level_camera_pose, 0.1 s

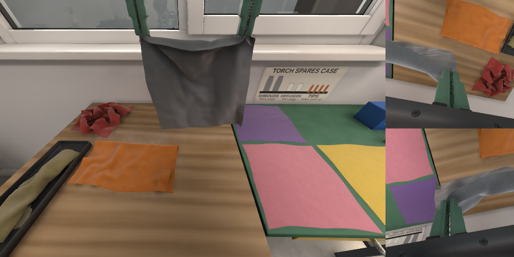R 104 28 328, -1 100 1, -100 -1 2, 4. L -102 28 333, 0 100 0, -100 0 0, 3. Base. Head 0 42. Camera 1149, 0 67 74, 100 0 0
R526507332499600501400499502004 L474507333500600500400500500003 B500500500 E500500

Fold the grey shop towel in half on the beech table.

R526507332499600501400499502006 L474507333500600500400500500006
